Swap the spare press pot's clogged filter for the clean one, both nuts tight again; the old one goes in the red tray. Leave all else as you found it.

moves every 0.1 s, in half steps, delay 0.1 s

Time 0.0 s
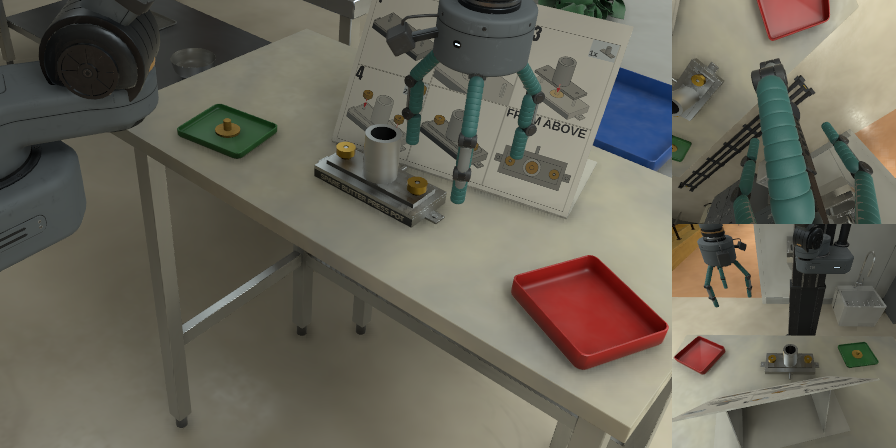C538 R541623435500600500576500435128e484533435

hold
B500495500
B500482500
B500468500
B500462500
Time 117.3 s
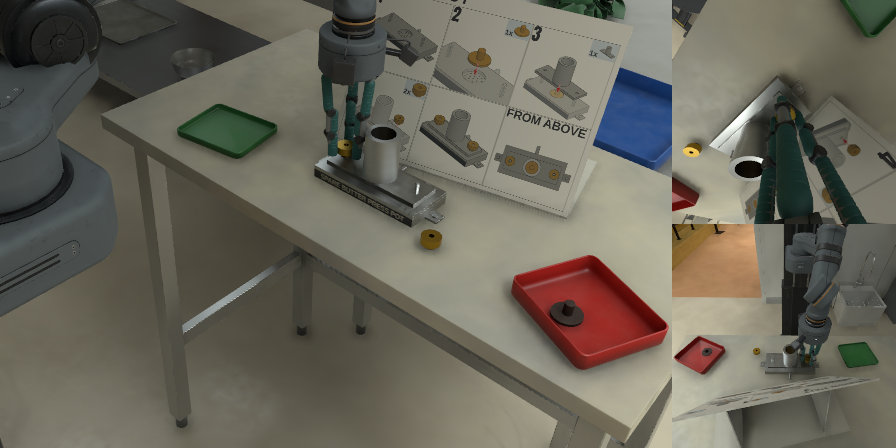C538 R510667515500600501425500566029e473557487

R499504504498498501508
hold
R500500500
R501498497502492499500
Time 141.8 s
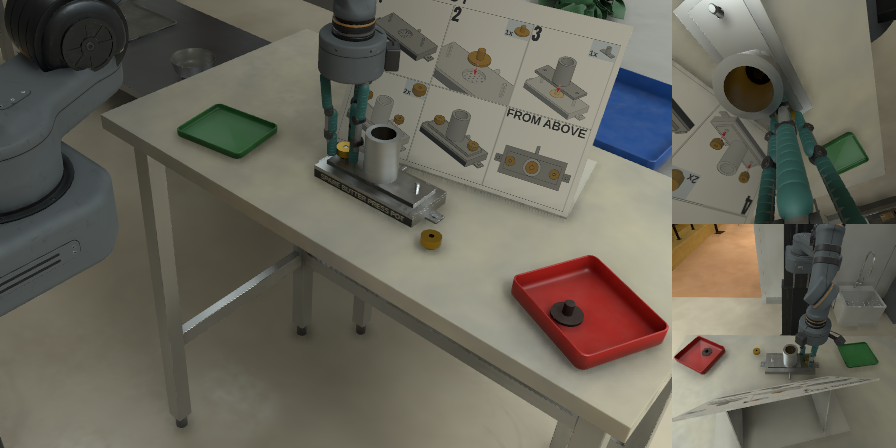C538 R510668515500600500437500423029e476554487

R500500500498610501500
R500500500500610500500
R500500500500602500500
R500500500498588501500
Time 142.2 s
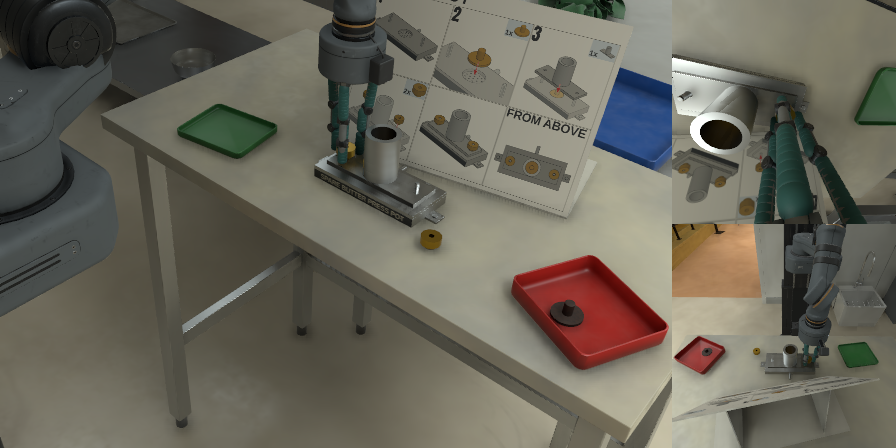C538 R510668515500600500400500493029e475556487

R500500500498574501500
R500500500500562500500
R500500500500544500500
hold
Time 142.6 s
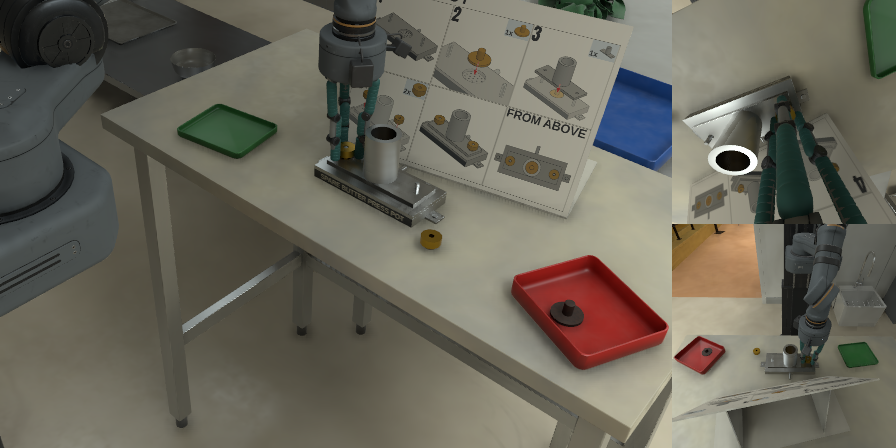C538 R510668515500600500408500539030e474557487

R500500500500512500500
hold
hold
R500500500500506500510
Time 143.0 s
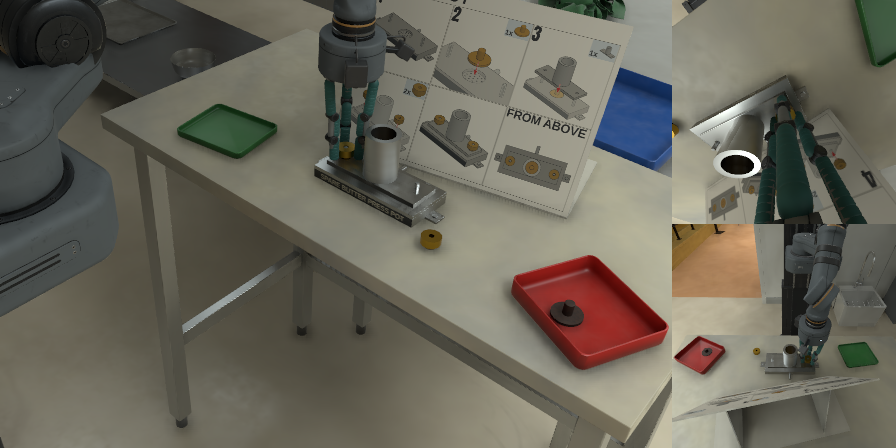C538 R510668515500600500410500543030e474557487

R500500500500506500507
hold
hold
hold
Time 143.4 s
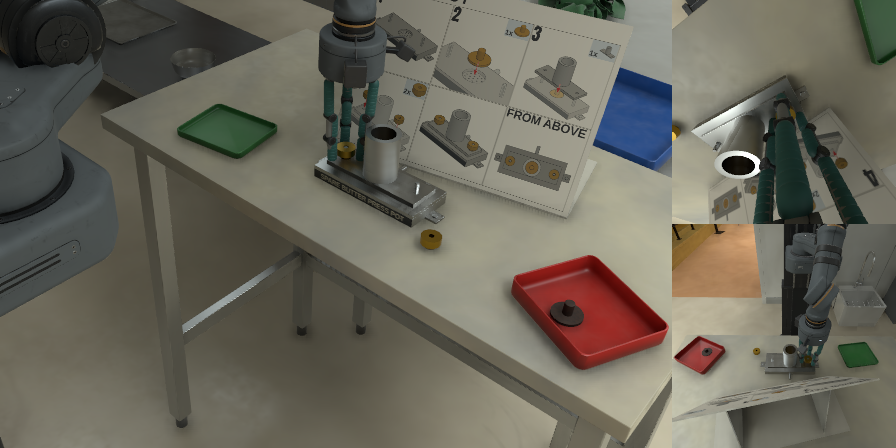C538 R510668515500600500411500545037e474557487

hold
R500484500500472500500
R500466500500440500500
R501440497500414500500
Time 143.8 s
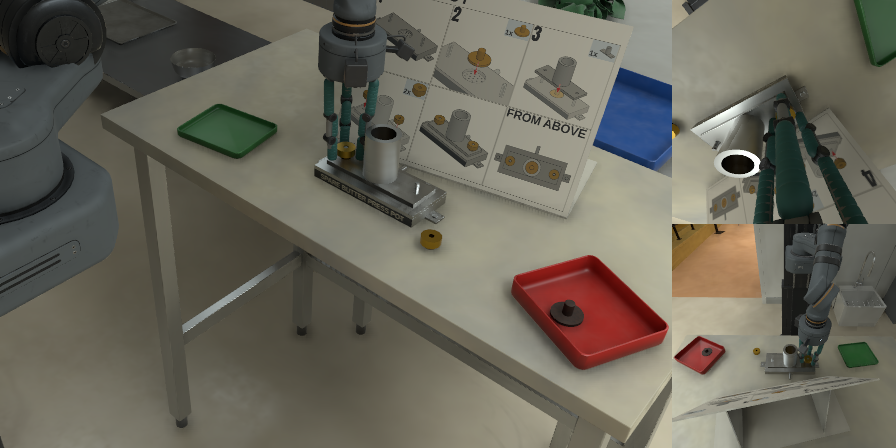C538 R510666515500600500405500532037e473554487

R504424494500398500505
R509424484501390502500
R517434471501388502500
R531450455499388503500
